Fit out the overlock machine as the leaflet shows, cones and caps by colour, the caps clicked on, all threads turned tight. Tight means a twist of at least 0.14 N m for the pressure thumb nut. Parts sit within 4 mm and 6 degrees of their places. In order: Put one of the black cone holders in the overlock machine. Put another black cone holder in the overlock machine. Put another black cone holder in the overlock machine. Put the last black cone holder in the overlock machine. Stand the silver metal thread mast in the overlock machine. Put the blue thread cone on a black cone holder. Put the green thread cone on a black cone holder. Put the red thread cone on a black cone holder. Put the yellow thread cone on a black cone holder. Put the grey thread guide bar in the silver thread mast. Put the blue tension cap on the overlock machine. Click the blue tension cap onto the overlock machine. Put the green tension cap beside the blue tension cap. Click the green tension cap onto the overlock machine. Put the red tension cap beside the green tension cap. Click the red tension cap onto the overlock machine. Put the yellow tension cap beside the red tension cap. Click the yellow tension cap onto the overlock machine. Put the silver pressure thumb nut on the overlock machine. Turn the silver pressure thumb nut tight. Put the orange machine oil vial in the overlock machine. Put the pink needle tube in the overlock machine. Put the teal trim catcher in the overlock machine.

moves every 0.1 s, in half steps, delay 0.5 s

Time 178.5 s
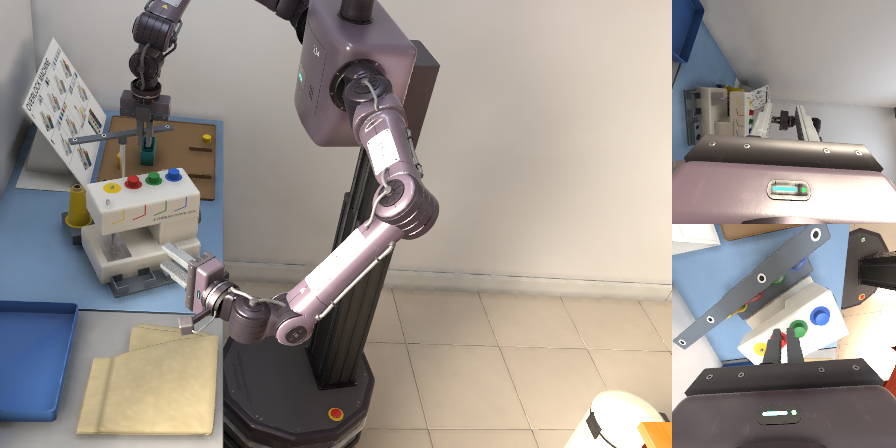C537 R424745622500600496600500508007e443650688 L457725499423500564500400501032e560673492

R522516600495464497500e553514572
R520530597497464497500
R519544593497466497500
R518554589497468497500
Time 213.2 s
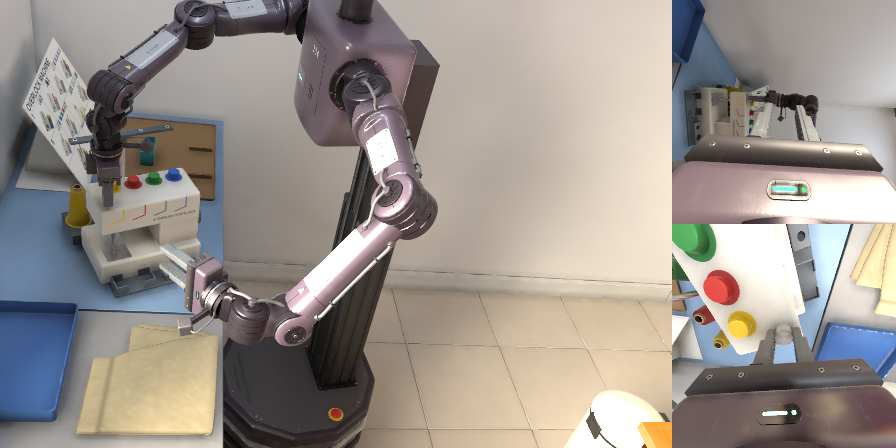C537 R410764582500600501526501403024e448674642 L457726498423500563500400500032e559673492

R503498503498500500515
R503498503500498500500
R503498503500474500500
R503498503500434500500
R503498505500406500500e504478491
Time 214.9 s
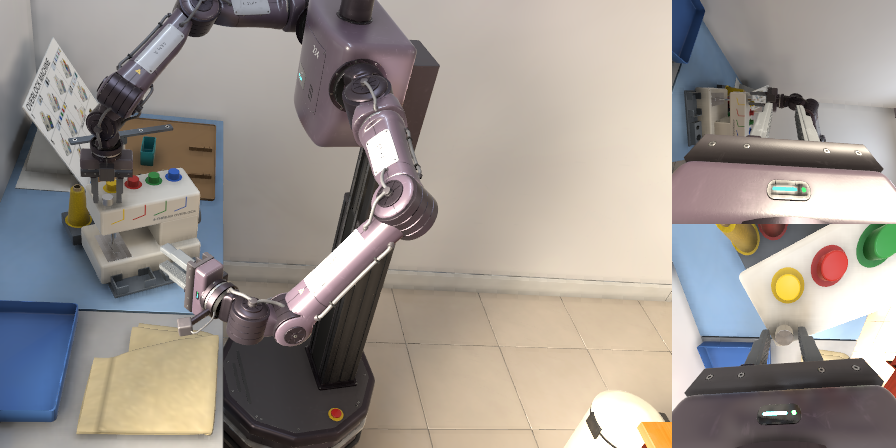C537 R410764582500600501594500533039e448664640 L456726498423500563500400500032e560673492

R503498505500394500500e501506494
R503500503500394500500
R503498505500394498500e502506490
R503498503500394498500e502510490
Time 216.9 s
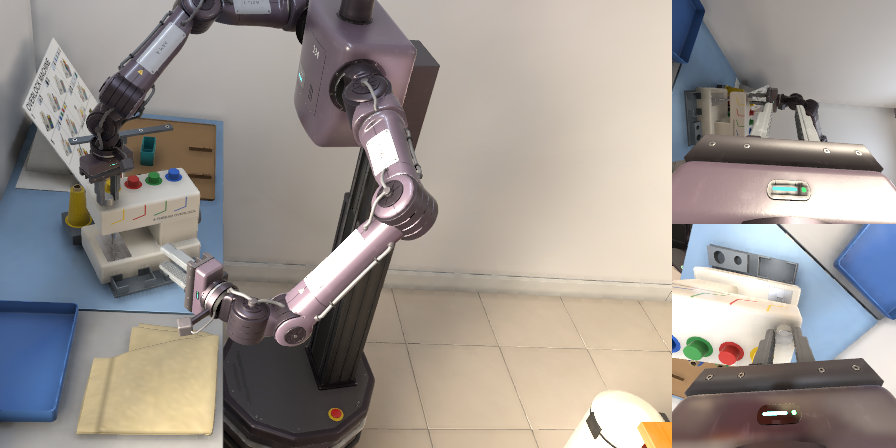C537 R410764582500600501432501427025e449663639 L457726498423500564500400500032e560673492

R503498505
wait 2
R503498505500546500500
R503498505500592502500
R503498505500606502500
R503498505498606501500
R503498505498606501500
R503498505500606500500
R503498505500606500500
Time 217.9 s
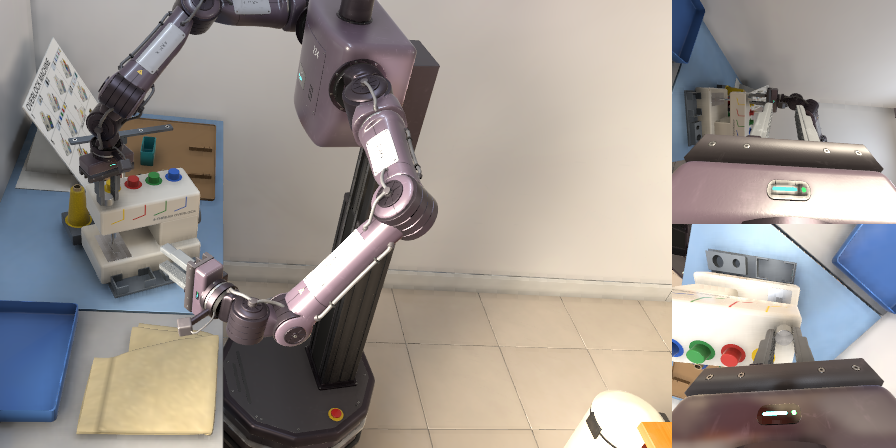C537 R410764582500600501422501437024e448664640 L456726498423500564500400500032e560673492

R503498505500606502500
R503498505500606502500e504506491
R503498505500606502500
R503498505500606502500e504502491
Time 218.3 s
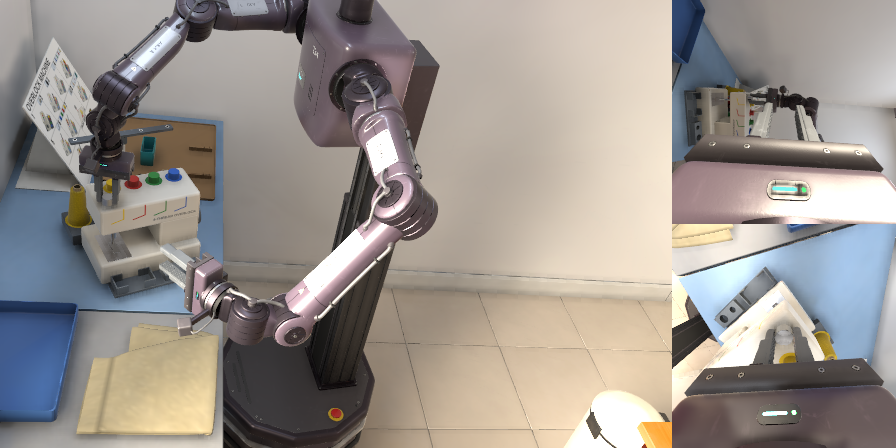C537 R410764582500600500401500513024e447669642 L456726498423500564500400500032e560673492

R503498505500606500500e507498487
R503498505500606500500e507498487
R503498505500606500500e508502492
R503498505500606500500e507500487
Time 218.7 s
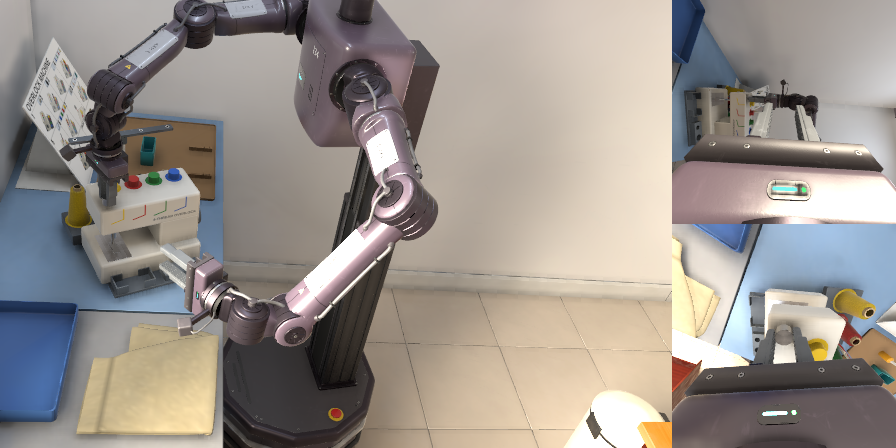C537 R410764582500600501450499586024e447673642 L457726498423500564500400500032e560673492

R503498505500608502500
R503498505500608502500e504506491
R503498505500606500500e507502487
R503498505500606500500e506500485
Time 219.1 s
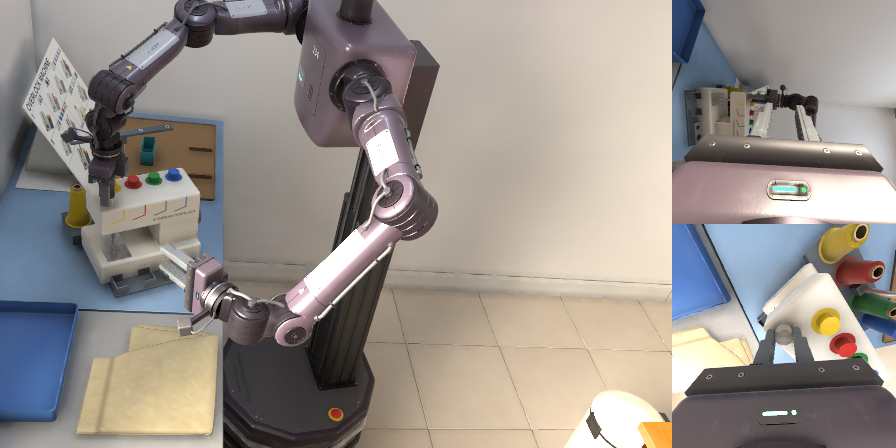C537 R410764582500600501518500598024e447672642 L457726498423500564500400500032e560673492

R503498505500608502500e503502488
R503498505500608502500e504504493
R503498505500606500500e507506489
R503498505500606500500e507500487
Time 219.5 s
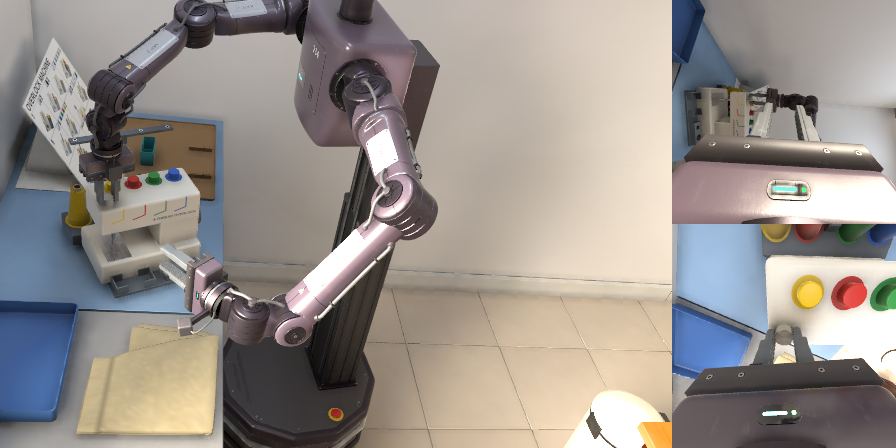C537 R410764582500600501589500545024e447672642 L456726498423500563500400500032e559673492

R503498505500606502500e503498488
R503498505500606502500
R503498505500600502500
R503498505500562500500
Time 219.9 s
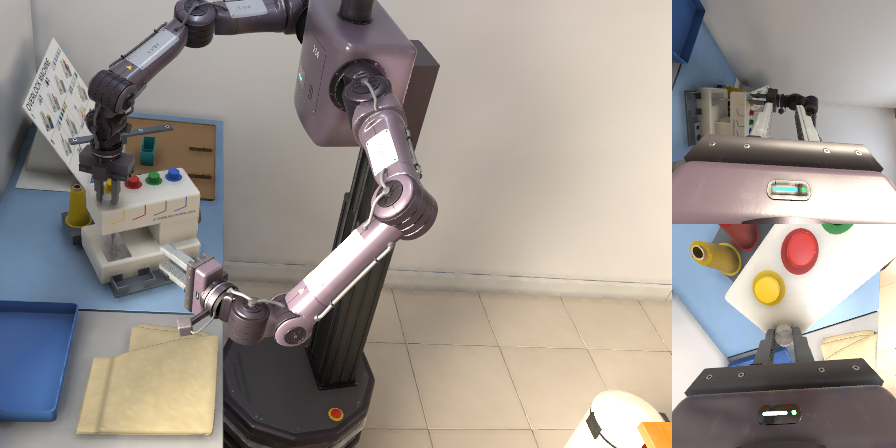C537 R410764582500600501597500475024e447672642 L456726498423500564500400500032e560673492

R503498505500520500500
hold
R503498505500500500500
R503498505500500500515
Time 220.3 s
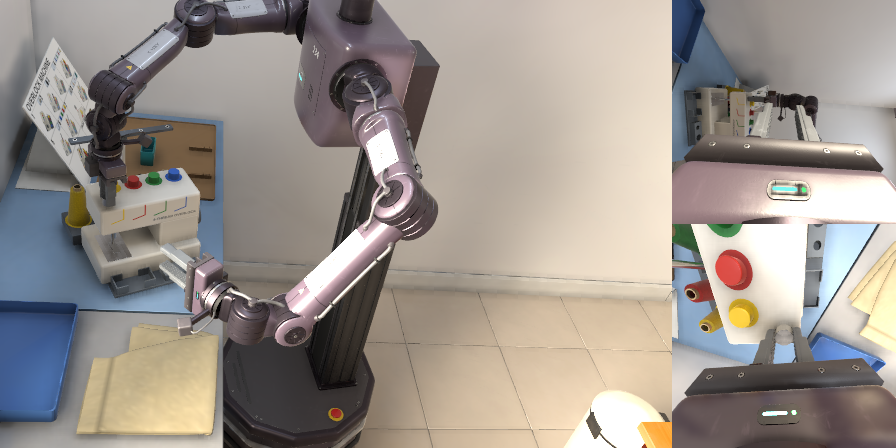C537 R410764582500600501549501413024e447673642 L457726498423500564500400500032e560673492

hold
R503498505500492500500e505492487
R503498505500454500500
R503496503500414500500
R503498503500398500500
R503498503500396500500
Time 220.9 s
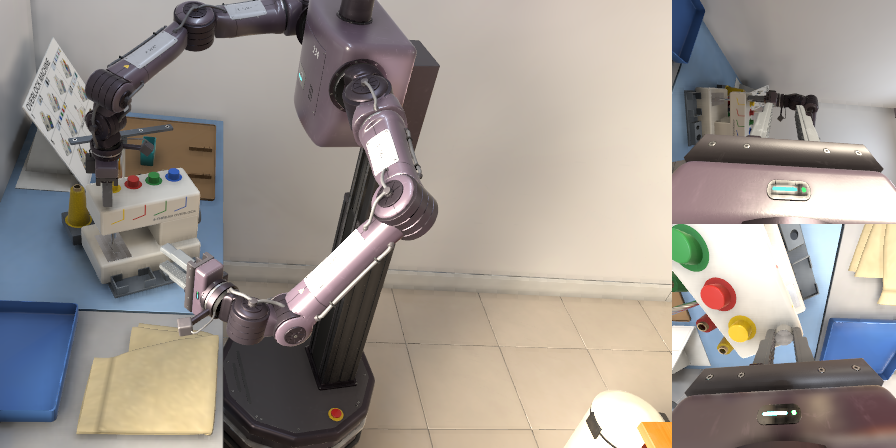C537 R410764582500600501523501403024e447675642 L457726498423500563500400500032e560673492

R503498505500394500500
R503498505500394500500e507474487
R503498505500394500500
R503498505500394498500
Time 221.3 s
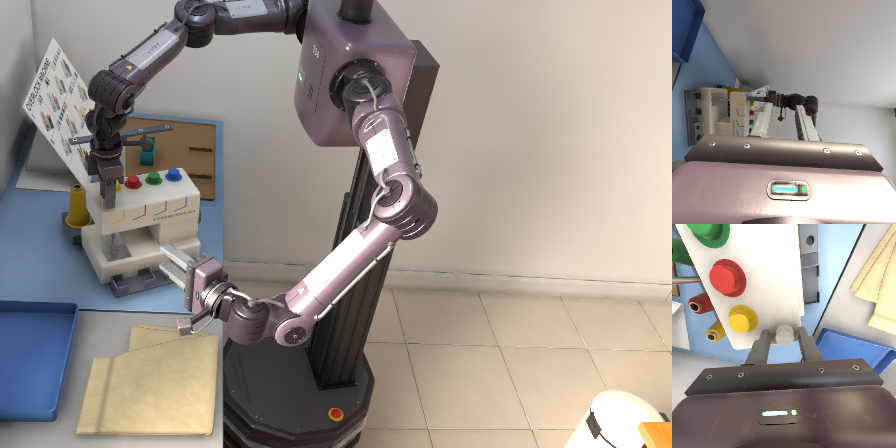C537 R410764582500600501555501416039e447672642 L456726498423500564500400500032e559673492

R501498502500394498500e508498483
R501498502500394500500e504508491
R501498504500394500500e502508492
R503498505500394500500e504504493
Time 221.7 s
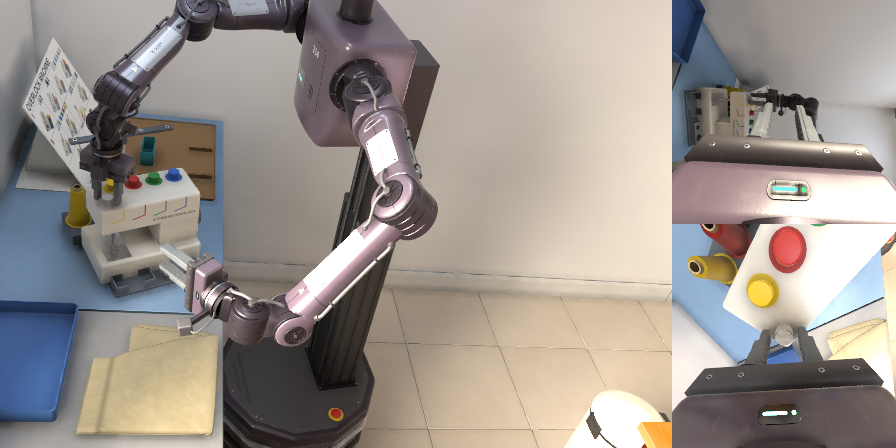C537 R410764582500600501598501482039e448667641 L456726498423500564500400500032e559673492

R503498503500394500500e504502491
R503498505500394500500e501506494
R503498503500394500500e506508493
R503500505500394498500e505504489
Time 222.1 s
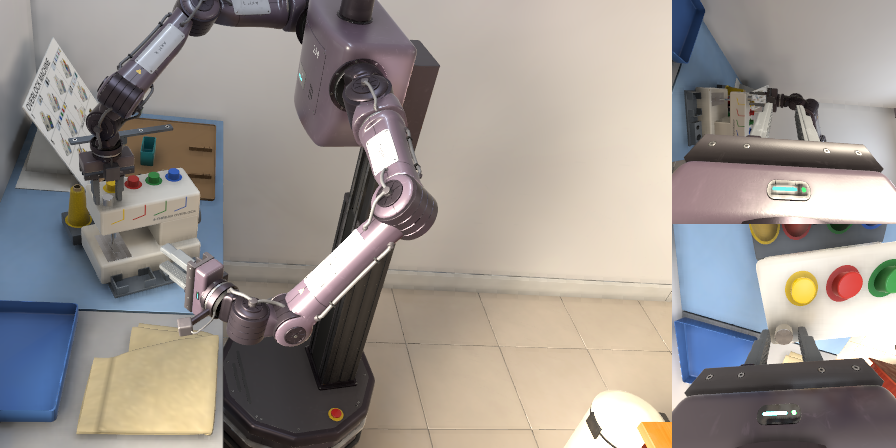C537 R410764582500600501574500567039e448664640 L457726498423500563500400500032e559673492

R501498502500394498500e503506488
R501498502500394500500e504508493 Le492502498
R503498505500394500500e504502493
R503498505500394500500e504502493
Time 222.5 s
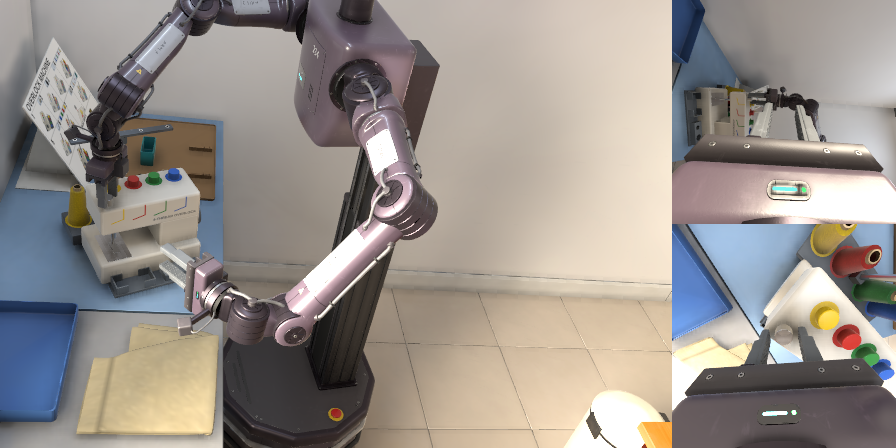C537 R410764582500600501513499599039e448664640 L457726498423500564500400500032e560673492

R503500505500394498500e502506490
R503498505500394498500e502504490
R501498502500394500500e504506491
R501498502500394500460e504506491
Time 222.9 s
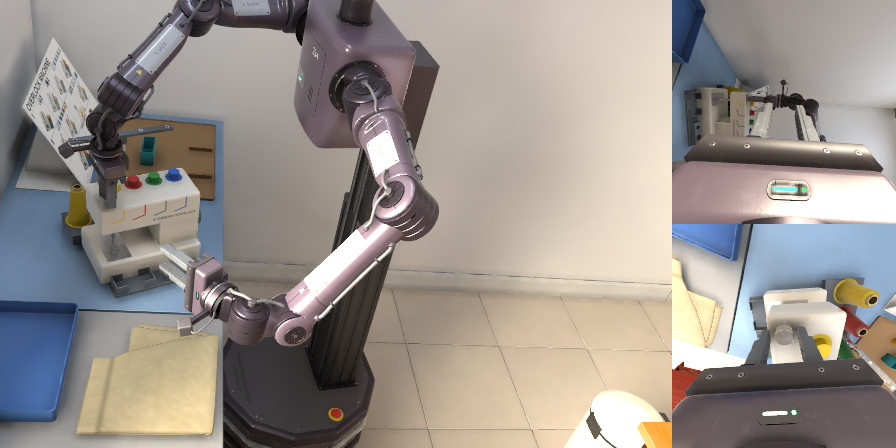C537 R410764581500600501437499578039e448664640 L457726498423500563500400500032e560673493

R503500505500394498500
R503498505500400498500
R503498503500438500500
hold
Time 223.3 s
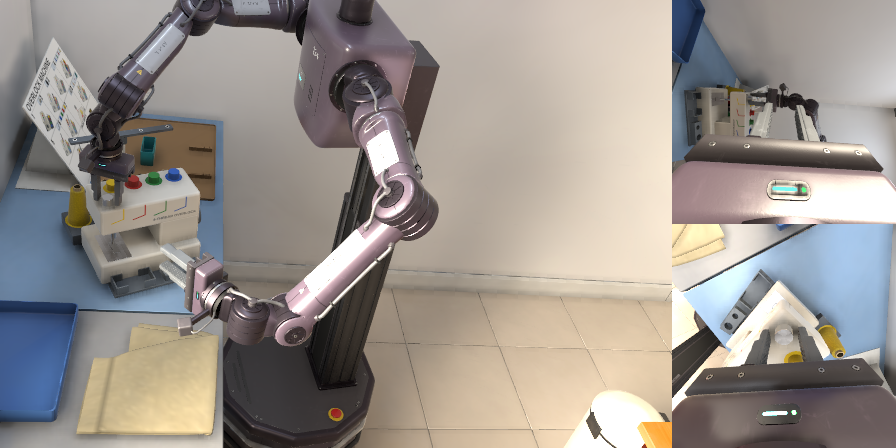C537 R410764582500600501400500497039e448664640 L456725498423500564500400500032e559673492

R503498505498498500500
hold
R503498505500500500500
hold
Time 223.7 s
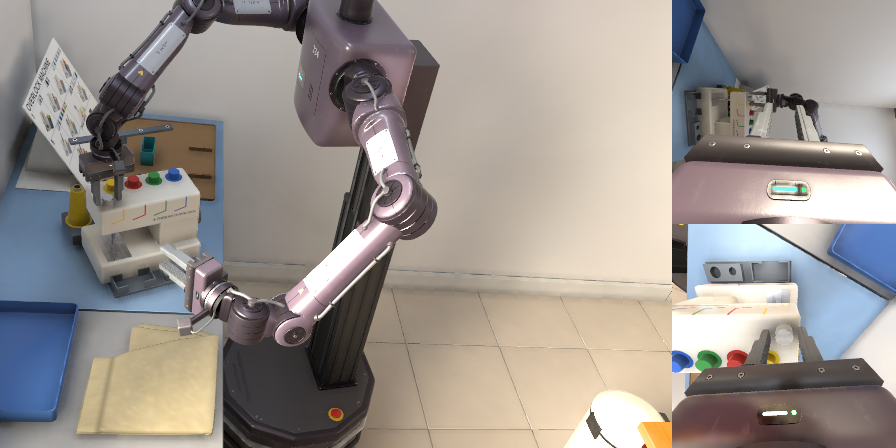C537 R410765582500600501425501434036e449662639 L456726498423500563500400500032e559673492

hold
R503498503500546500500
R503498503500590500500
R503498503500604502500
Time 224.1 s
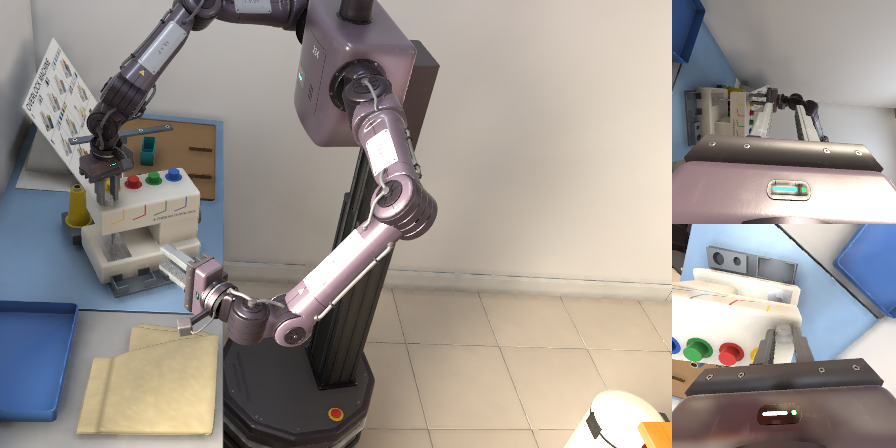C537 R410764582500600501431500427024e449661639 L456726498423500564500400500032e559673492

R503498503500604502500
R503498503498604501500
R503498503498606501500
R503498503498606501500
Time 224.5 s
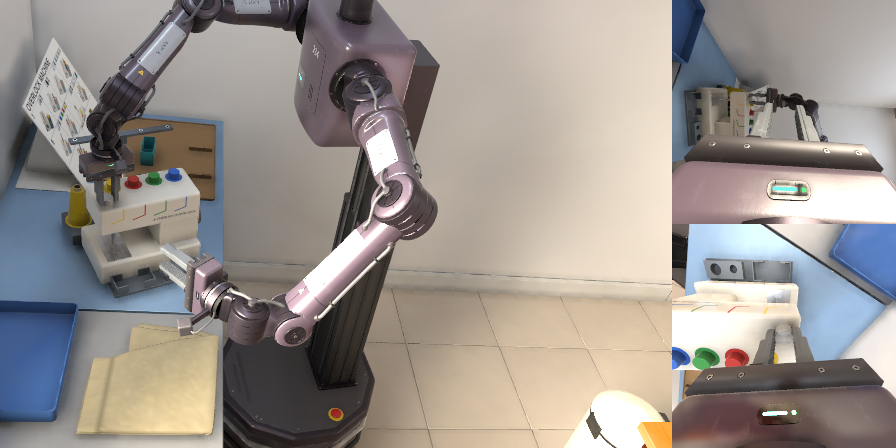C537 R410764582500600501416500446024e449662639 L457726498423500564500400500032e559673492

R503498503500604500500
R503498505500604500500
R503498505500606502500e503512495
R503498505500606502500e504502493
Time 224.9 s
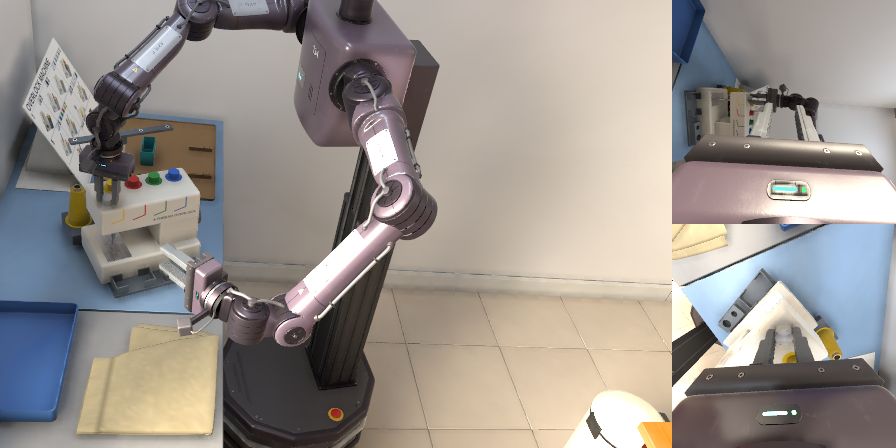C537 R410764582500600501403499522025e448667641 L456726498423500564500400500032e559673492

R503498505500604502500e504500491
R503498505500604500500e507502487
R503498505500606500500e507504487
R503498505500606502500e505504489
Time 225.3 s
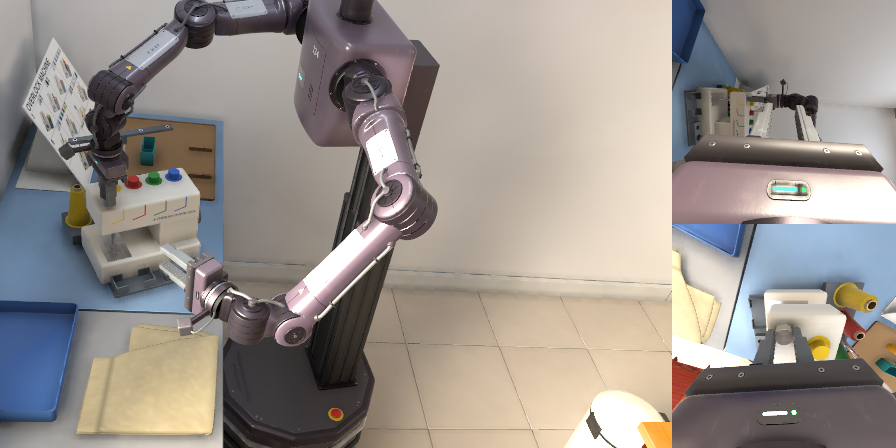C537 R410764582500600501449499586024e448672642 L457726498423500563500400500032e559673492

R503498505500604502500e505502489 Le490506498
R503498505500606500500e506500485
R503498505500606500500e507504489
R503498505500604502500e503504488
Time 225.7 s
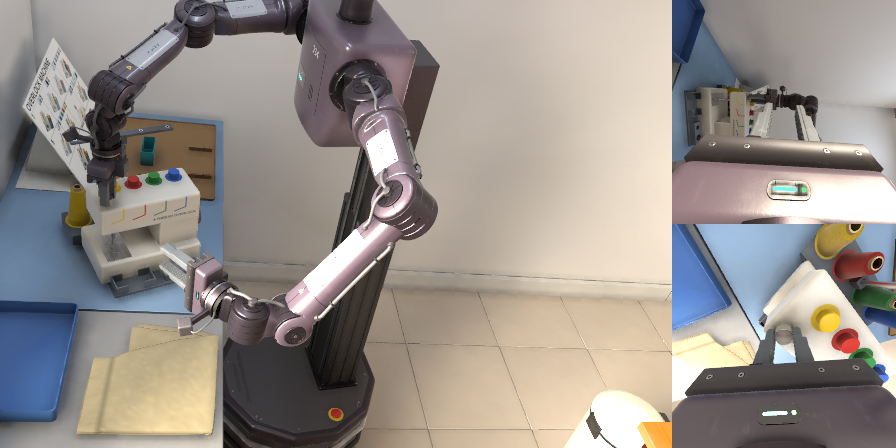C537 R410765582500600501526499597024e447672642 L457726498423500563500400500032e559673492

R503498505500604502500e504504491
R503498505500606502500e504504491
R503498505500606502500e503504486
R503498505500604502500e505502489
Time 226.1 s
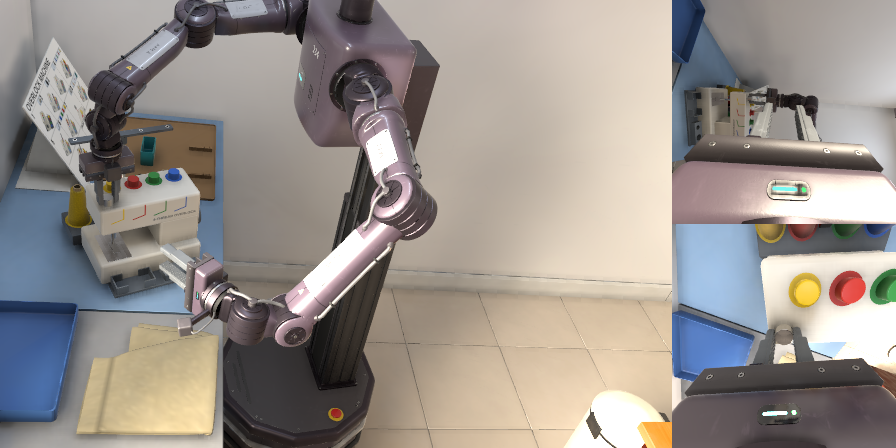C537 R410765582500600501588500548024e447672642 L457726498423500564500400500032e559673492

R503498505500606502500e505500489
R503498505500606502500
R503498505500598500500e507504487
R503498505500560500500
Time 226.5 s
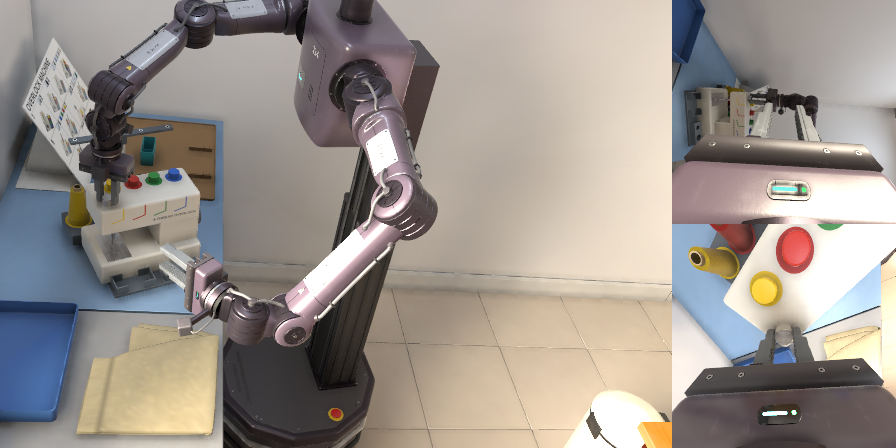C537 R410765582500600501595500470024e447673642 L456726498423500564500400500032e559673492

R503498505500520500500
hold
hold
R503498505500500500515
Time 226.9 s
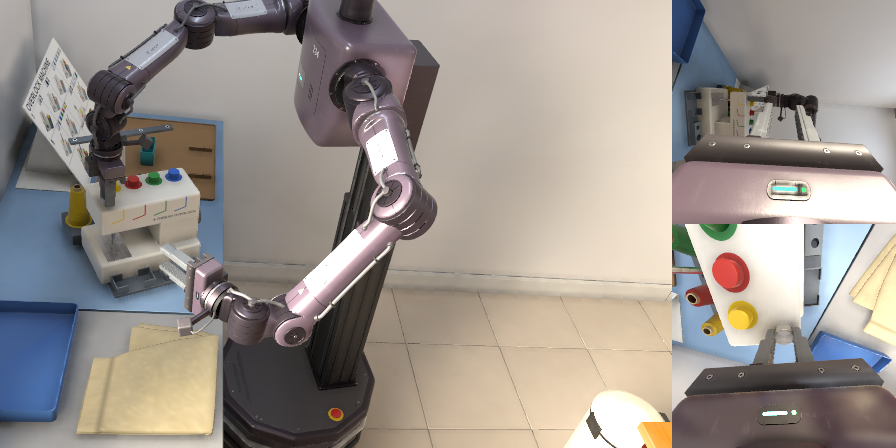C537 R410765582500600501545501411024e447673642 L457726498423500564500400500032e559673492

R503498503500492500500
R503498503500454500500
R503498503500416500500
R503498503500398500500e507478489
R503498505500394500500
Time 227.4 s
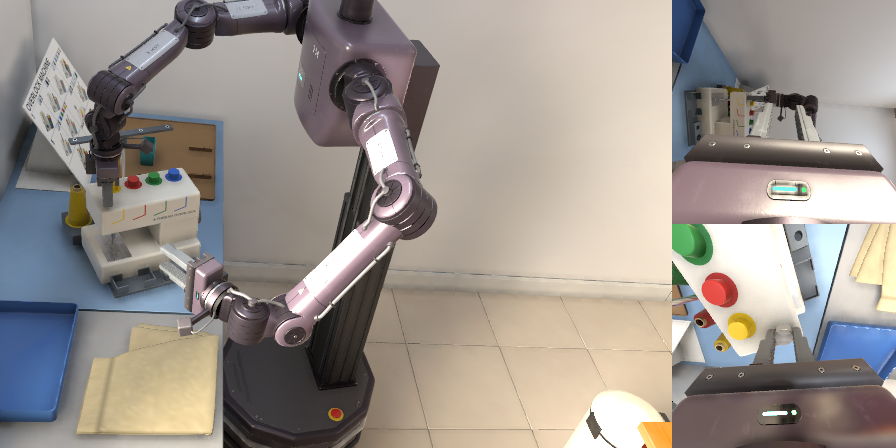C537 R410765582500600501529501404024e448673641 L457726498423500563500400500032e559673492

R503498505500394500500
R503498505500396498500
R503498505500396498500
R501498502498394500500e504496493
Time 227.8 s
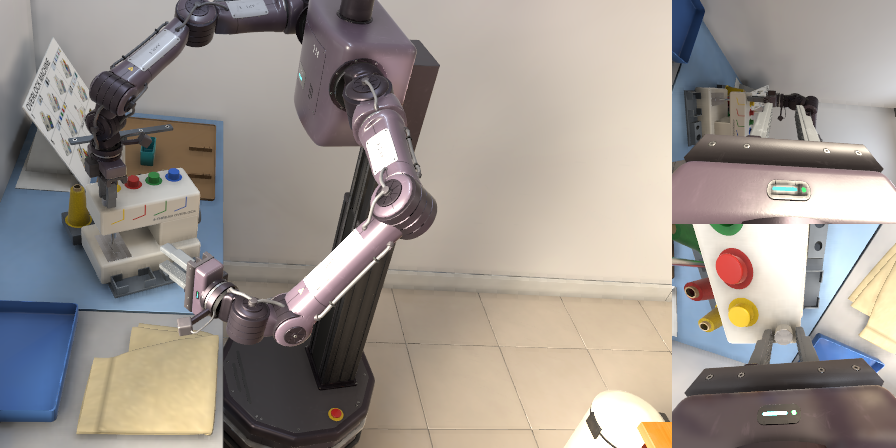C537 R410765581500600501567501425039e448671641 L456726498423500564500400500032e559673492

R503498503500394500500e502506492
R503498507500396500500e504504493
R503498503500394500500e504506491 Le492504498
R501500502500394500500
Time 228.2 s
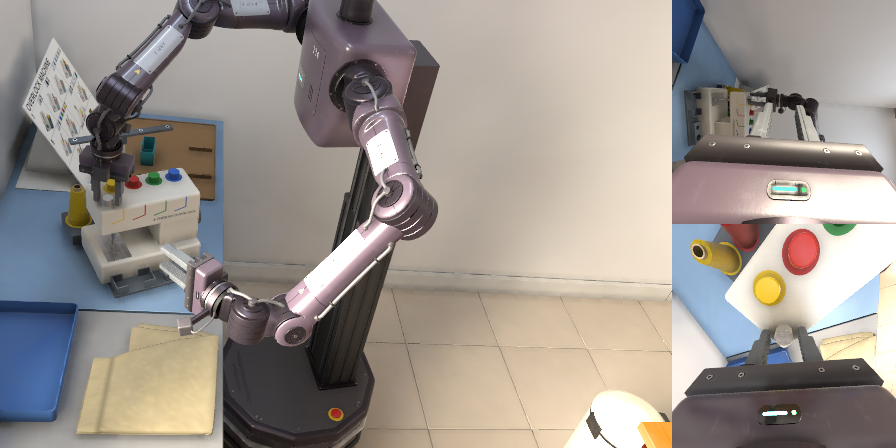C537 R410765582500600501600500497039e448666640 L457726498423500564500400500032e560673492

R503500503500394498500e503506488
R501494504500394500500e506504493
R503498505500396500500e501510494
R501498504500396500500e502510492
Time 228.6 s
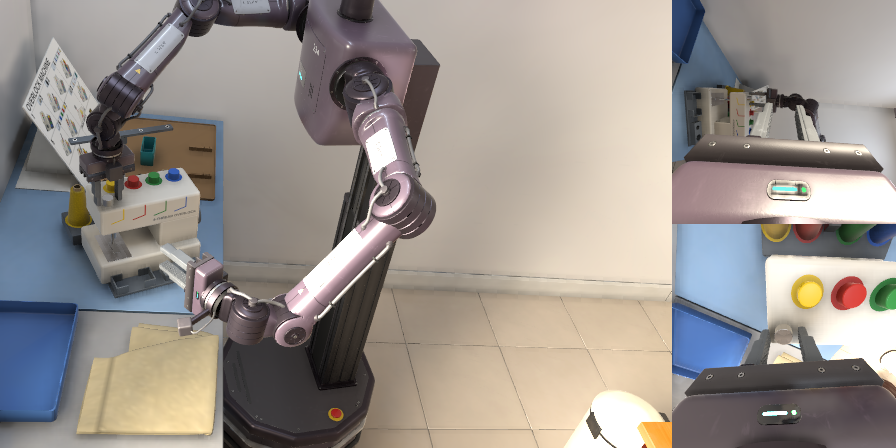C537 R410764582500600501572500570039e448664640 L456725498423500563500400500032e558673492

R503502505500394498500e503508488
R503498503500394500500e504506493
R503498503500394500500
R503500505500394498500e503502488
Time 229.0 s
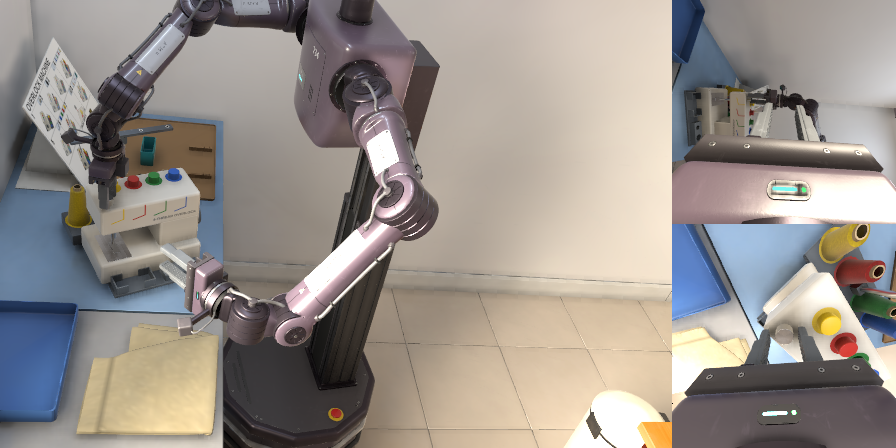C537 R410764581500600501498499600039e448664640 L457725498423500564500400500032e560673493

R501498504500394498500e502508490
R501496504500394500500e503506495 Le494502499
R503496505500394500500e506504493
R503500505500394498460e503506488
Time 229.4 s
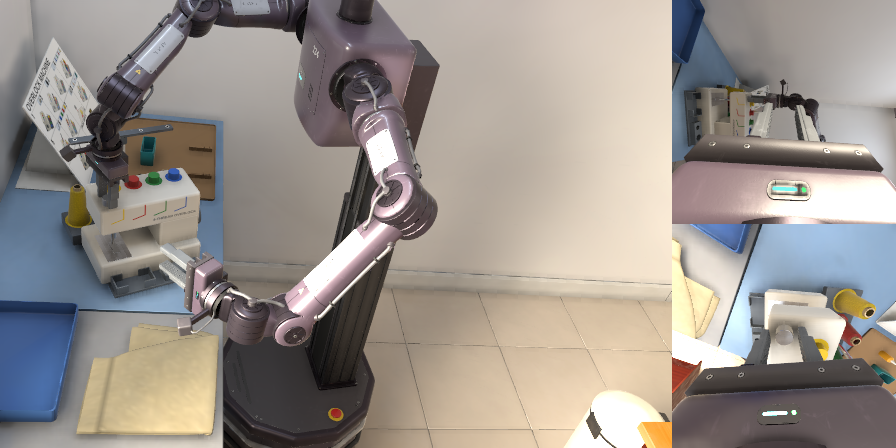C537 R410765581500600501427499568039e448665640 L456726498423500564500400500032e559673492

R503500503500394498500
R501498502500402500500
R503496503500440500500
R503498505498480500500
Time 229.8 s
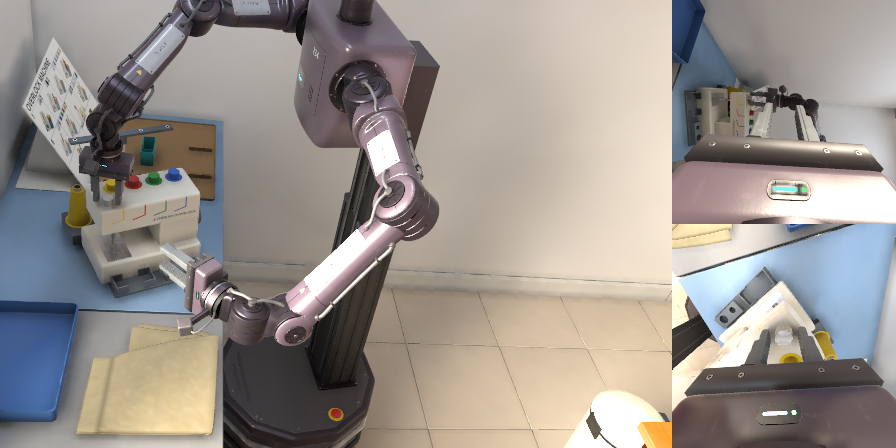C537 R410764582499600501401500484039e448664640 L457725498423500564500400501032e560673492

hold
hold
hold
hold
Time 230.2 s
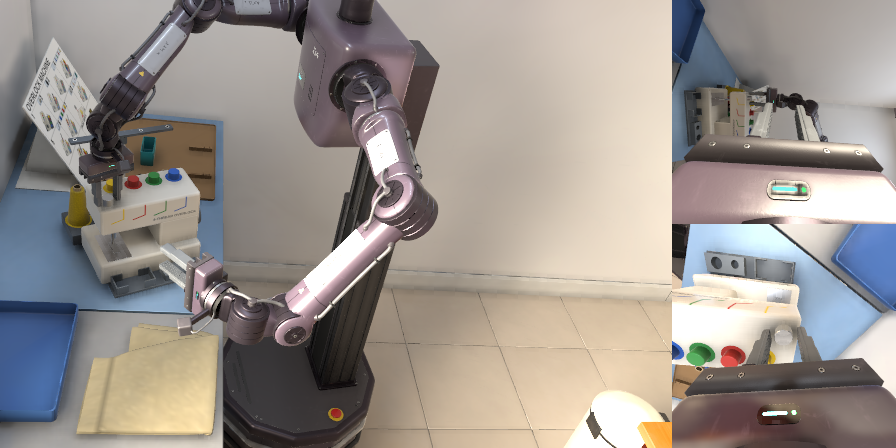C537 R410765582500600501432501426025e449661639 L457726498423500564500400500032e560673492

R501498502500546500500
R501498502500590500500
R501498502500604502500
R501498502500606502500
R503498503500606502500
R503498503500604502500
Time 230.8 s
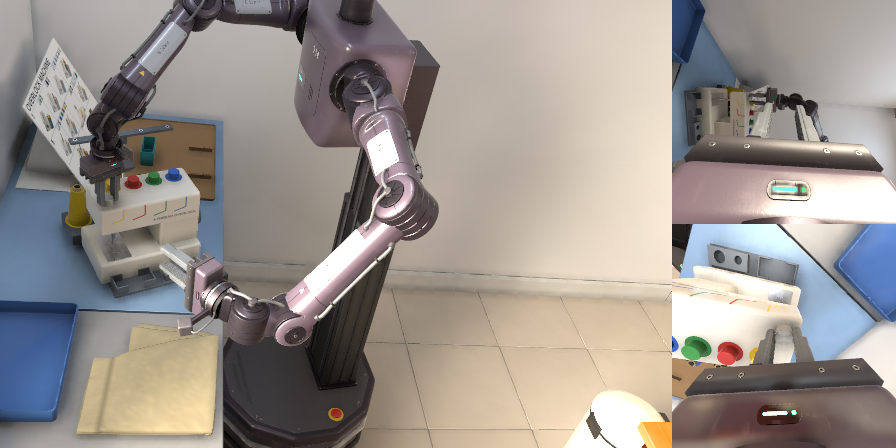C537 R410765582500600500433500425025e449661639 L457726498423500563500400500032e560673492

R503498503500606502500
R503498503500606502500
R503498503500604502500
R503498503500606502500e506508491
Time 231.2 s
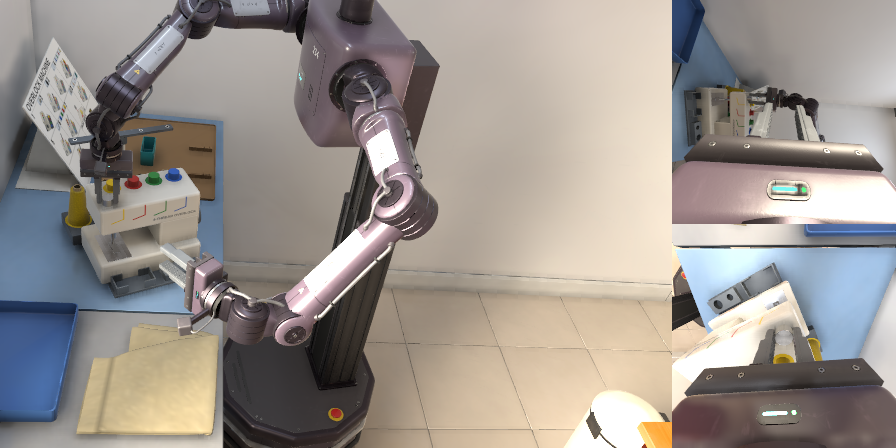C537 R410765581500600501400500490025e448666640 L456726498423500564500400500032e560673493

R503498503500606502500
R503498503500606502500e505504489
R503498503498606501500e502498492
R503498503500604502500
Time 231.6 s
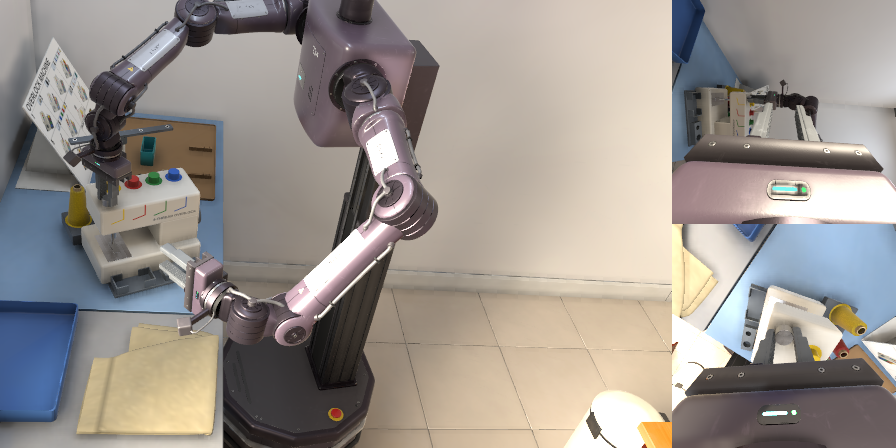C537 R410765582500600501424499565025e448672641 L456726498423500564500400501032e560673493

R503498503500606500500e507504487
R503498503498606500500e502498490
R503498503498606501500e502500492
R503498503500606502500e504502491 Le490502498
